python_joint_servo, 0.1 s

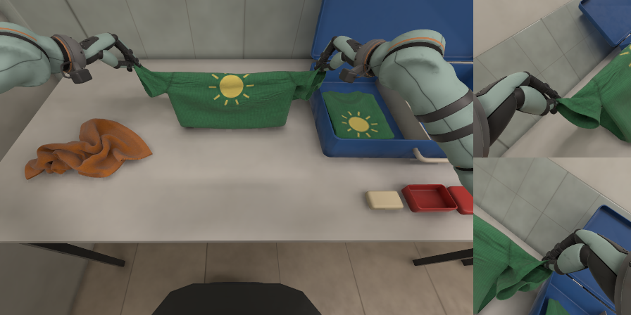R joints 52 53 -19 104 62 -66 57, 650 -204 195, 39 31 -87, 89 10 44, 0, tips 11 36 104, 18 39 104, 3 39 106. L joints 69 81 -53 102 81 -30 41, 637 245 205, 34 -36 -87, -86 26 -44, 0, tips 12 -45 100, 20 -48 107, 4 -33 99. Torso joints 174. Base. Head 0 44. Camera 185 0 497, 55 0 -83, 0 -100 0
right.servo_j([0.913, 0.923, -0.338, 1.822, 1.075, -1.150, 0.999])
right.gripper.move(0.000)
right.move_thumb(0.011, 0.036, 0.104)
right.move_index(0.018, 0.039, 0.104)
right.move_middle(0.003, 0.039, 0.106)
left.servo_j([1.210, 1.410, -0.927, 1.782, 1.415, -0.525, 0.720])
left.gripper.move(0.000)
left.move_thumb(0.012, -0.045, 0.100)
left.move_index(0.020, -0.048, 0.107)
left.move_middle(0.004, -0.033, 0.099)
torso.move(0.174)
base.move(0.000, 0.000, 0.000)
head.move(-0.002, 0.769)

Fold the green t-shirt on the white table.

right.servo_j([0.860, 0.941, -0.344, 1.881, 1.082, -1.181, 1.038])
right.move_thumb(0.017, 0.064, 0.088)
right.move_index(0.014, 0.019, 0.093)
right.move_middle(0.004, 0.028, 0.099)
left.servo_j([1.164, 1.440, -0.933, 1.845, 1.387, -0.527, 0.780])
left.move_thumb(0.017, -0.062, 0.089)
left.move_index(0.016, -0.024, 0.095)
left.move_middle(0.004, -0.035, 0.100)
